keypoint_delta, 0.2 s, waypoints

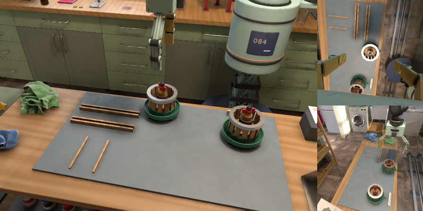R 19 429 807, 0 100 0, 24 0 97, 176. Camera 687, 1 62 78, 100 -1 0

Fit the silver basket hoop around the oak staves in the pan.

done
